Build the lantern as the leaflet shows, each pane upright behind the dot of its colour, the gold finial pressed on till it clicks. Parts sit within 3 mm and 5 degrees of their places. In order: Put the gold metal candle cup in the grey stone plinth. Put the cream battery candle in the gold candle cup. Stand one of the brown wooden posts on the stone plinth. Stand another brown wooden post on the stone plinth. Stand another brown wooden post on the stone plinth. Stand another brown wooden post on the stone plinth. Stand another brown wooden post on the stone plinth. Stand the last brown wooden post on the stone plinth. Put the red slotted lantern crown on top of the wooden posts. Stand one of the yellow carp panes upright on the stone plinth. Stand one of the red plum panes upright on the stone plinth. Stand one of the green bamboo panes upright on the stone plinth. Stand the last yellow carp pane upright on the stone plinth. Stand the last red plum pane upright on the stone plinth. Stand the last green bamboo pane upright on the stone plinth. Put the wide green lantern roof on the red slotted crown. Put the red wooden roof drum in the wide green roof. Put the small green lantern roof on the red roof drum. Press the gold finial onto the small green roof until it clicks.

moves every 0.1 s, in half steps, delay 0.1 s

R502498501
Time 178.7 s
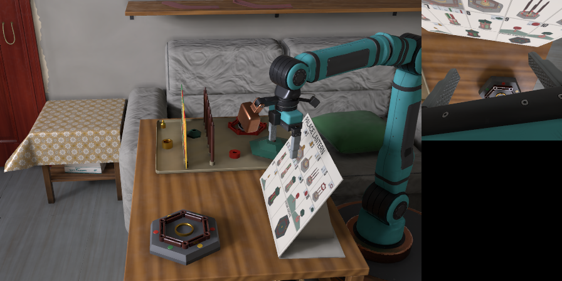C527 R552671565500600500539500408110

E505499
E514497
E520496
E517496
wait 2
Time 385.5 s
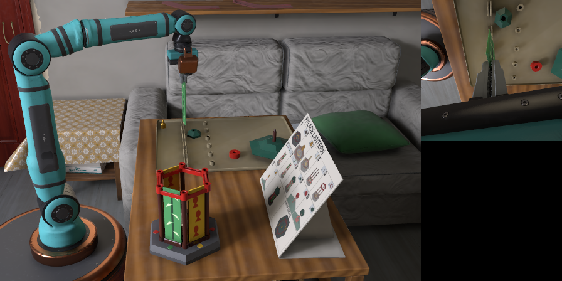C527 R474668694500600501596500528003

R509466377498478499500
R511466377498476499500
R512466378498478499500
R510466378498478499500
R510466378498478499500
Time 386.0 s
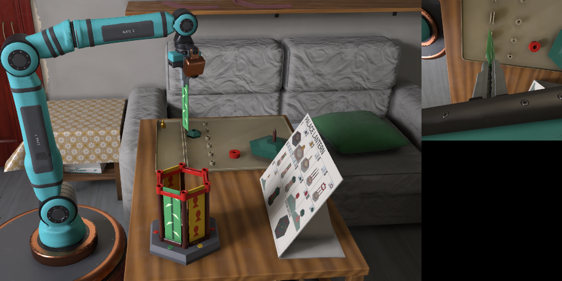C527 R477661666500600501589500545003

R511466377498476499500
R511466377498476499500
R511466377498476499500
R510466379498478499500
R512468377498478499500
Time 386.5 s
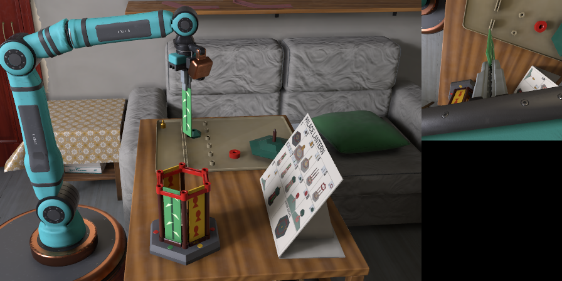C527 R479653638500600501579499561003

R512468379497478500500
R512466379497476500500
R512466378497476500500
R510466377497478500500
R512468377499478501500
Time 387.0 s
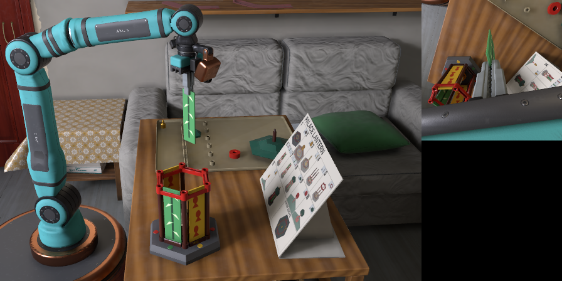C527 R482646610500600501567499575003

R512466379500478500500
R513468379500476500500
R511466377497476500500
R511468378497478499500
R511472382497478499500
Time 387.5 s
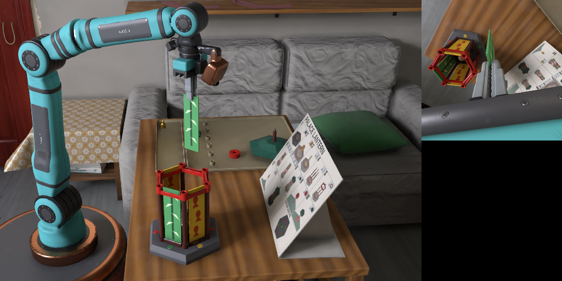C527 R485638581500600501552499585003

R512476389498480501500
R509484407498486501500
R506492428
R503500454
R502504475
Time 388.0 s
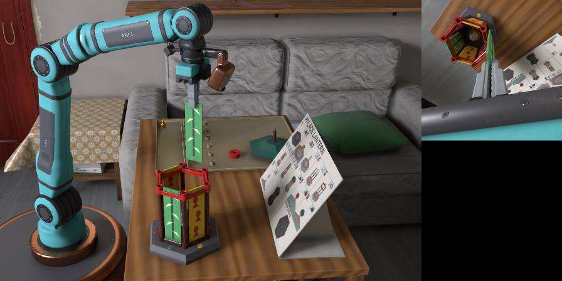C527 R488635559500600501542500591003

hold
hold
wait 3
R497498503
R498498505
hold
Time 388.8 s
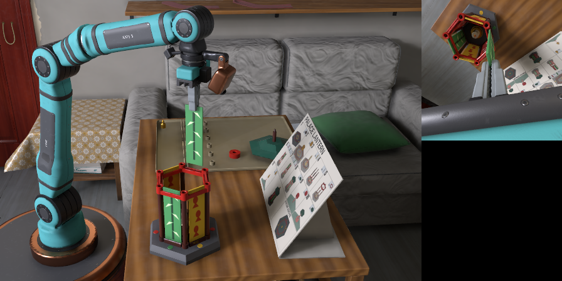C527 R488636557500600500542500591003

hold
hold
R499504503
R498512501
R495512494
R492506488
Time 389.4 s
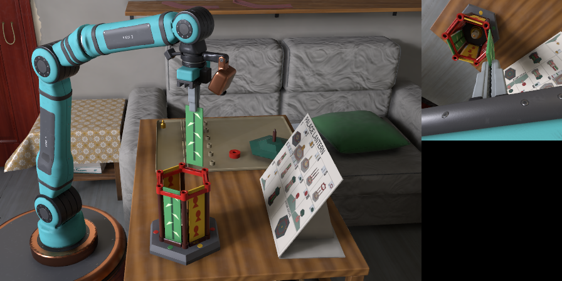C527 R488637557500600500542500591003

R493506490
R497512497
R497528503
R497544503
R497568503
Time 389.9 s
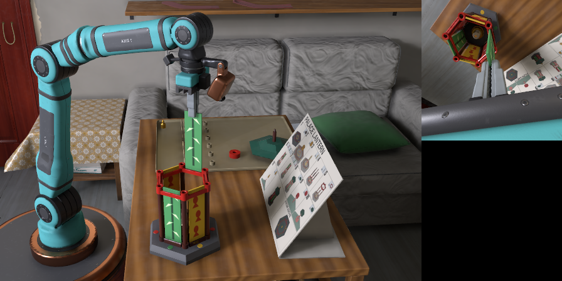C527 R487641555500600500542500591003

R498586501
R498602501
R496608502
R497606503
R497600503
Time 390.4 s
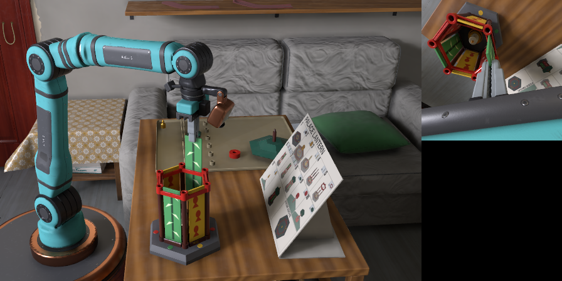C527 R487662555499600500542500591003

R499582503
R498562501
R498542501
R498530501
R497516503
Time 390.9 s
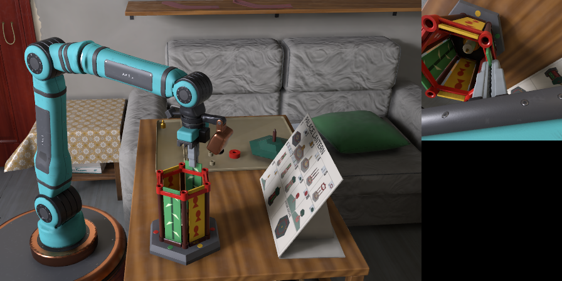C527 R487680555500600500542500591003

R499506503
hold
hold
R499496503500500500514
hold
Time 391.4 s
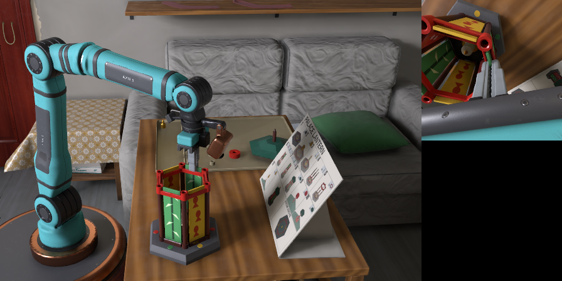C527 R487683555500600500542500591003

hold
R498498501
R499488503
R501466506
R510456522
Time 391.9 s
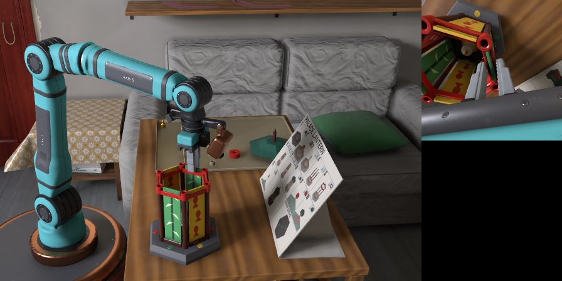C527 R487682555500600500542500591017

R526460545
R543478573
R556496593
R563510603
R565518607
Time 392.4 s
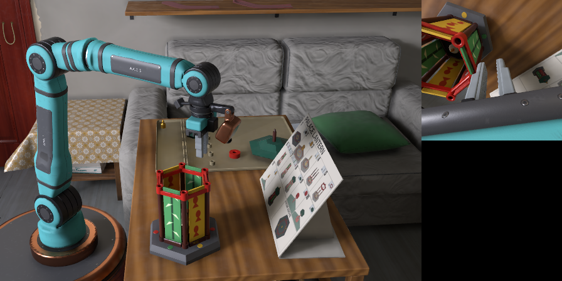C527 R494676567500600500542500591017

R565520607
R564522605
R564522605502500499513
R564524605
R565524607
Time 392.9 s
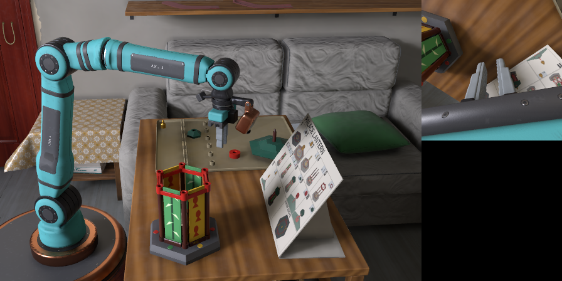C527 R510681591499600500542501591027

R564524605
R566524604
R566524604
R564524605
R564524605
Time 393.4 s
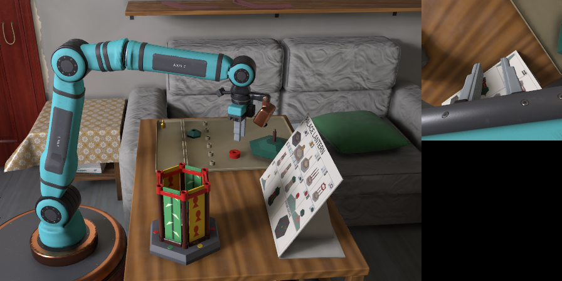C527 R526687616499600500542501591030

R564522605
R564522605
R563524603
R565524602
R565524602
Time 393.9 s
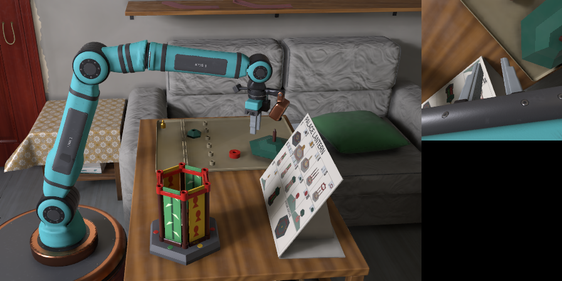C527 R541693640499600500542501591030

R565524602
R561526599
R560526596
R551528582
R540526567
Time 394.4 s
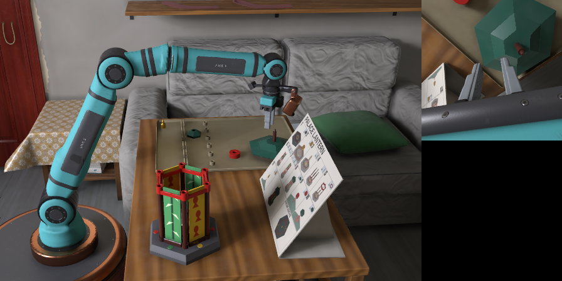C527 R556700664499600500542501591030

R526522543
R514516525
R504508509
R499502503
hold
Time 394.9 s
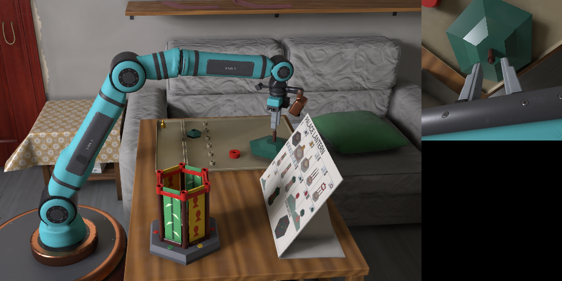C527 R563705674499600500542500591030

hold
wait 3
R498496496
R497496495
hold
hold
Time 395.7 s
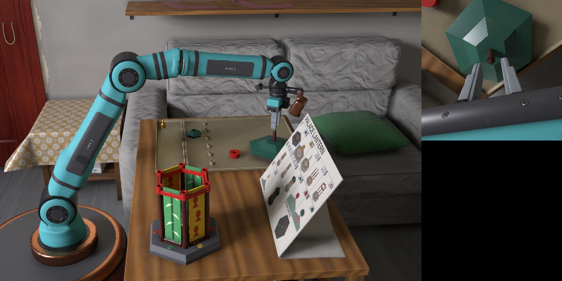C527 R563705674499600500542500591030

hold
R499516498
R497536497
R497550497
R497548497
R497538499
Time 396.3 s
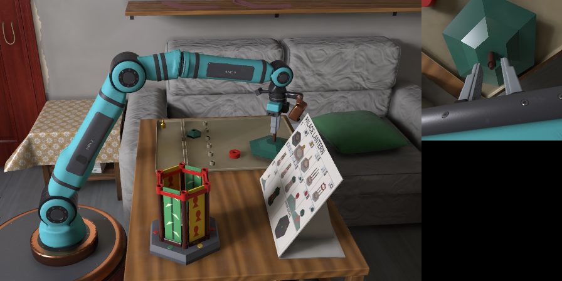C527 R563711674499600500542500591030

R497528499
R497514499
hold
hold
R499496498499500498470
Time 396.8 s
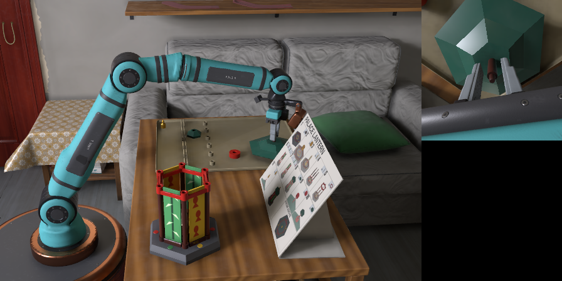C527 R563718674499600500542500591030

hold
hold
hold
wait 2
R497472497
R493444494
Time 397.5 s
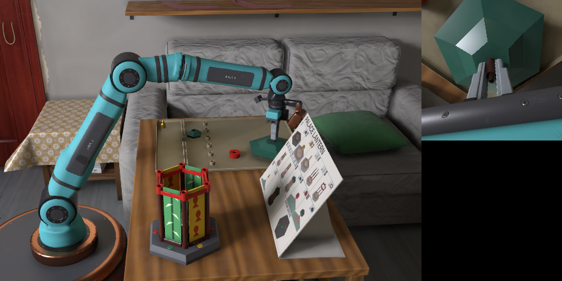C527 R563718674500600500542500591013

R477414480
R460404461
R441408439
R430422429
R422436422500498500500
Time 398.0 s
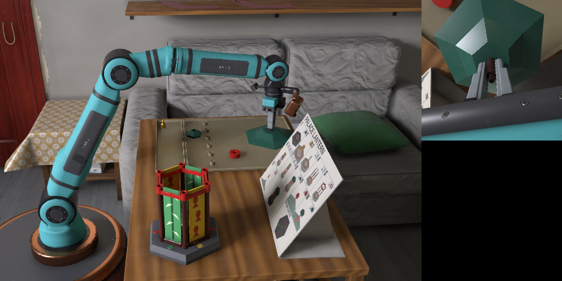C527 R557701668500600500542500591013

R419444416
R418450412
R418452412
R418452412
R419452409
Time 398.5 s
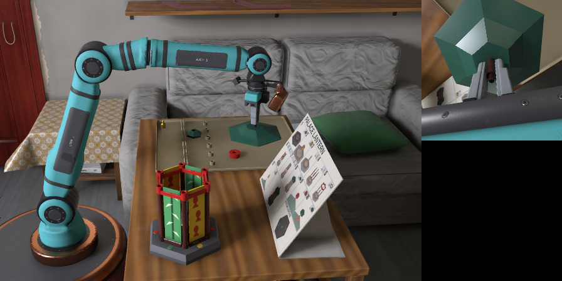C527 R539689648501600500541500591013

R422452406500498500500
R426454404
R429454405
R430452402
R432452401498498501500
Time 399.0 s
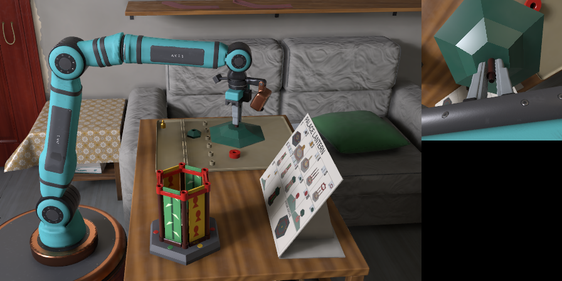C527 R521679627501600501540499591013

R436452399
R438452398
R440452395
R442452395
R443454394
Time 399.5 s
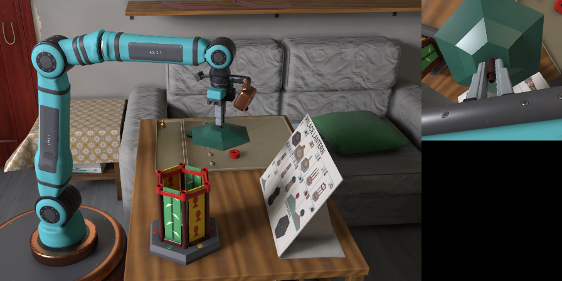C527 R506668603500600500540499592013

R447454392498498501500
R449454391
R452452392
R454454391
R457454388500498500500
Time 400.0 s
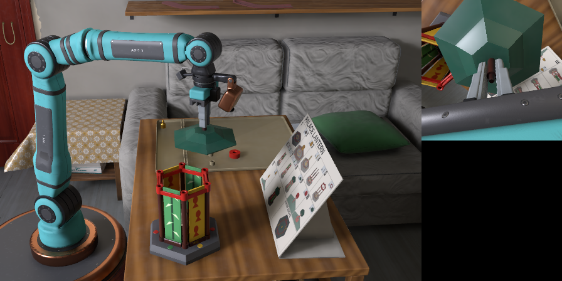C527 R494658578500600500539500592013

R459458387
R459466385
R458482387
R463510400
R472534421
